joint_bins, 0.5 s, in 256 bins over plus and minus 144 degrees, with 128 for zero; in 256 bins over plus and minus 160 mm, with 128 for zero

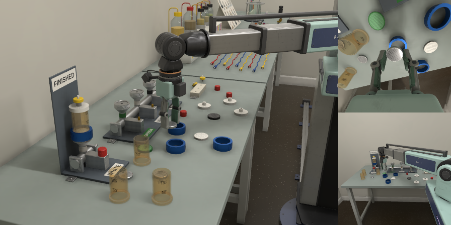R joints 50 91 129 155 0 -91 60, 534 -566 97, 0 0 -100, -94 33 0, 39. Torso joints 605. Base. Camera 1538 -229 560, -88 -30 -38, -32 95 0

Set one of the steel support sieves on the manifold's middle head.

135 130 134 134 128 126 119 93 128 128 128 128
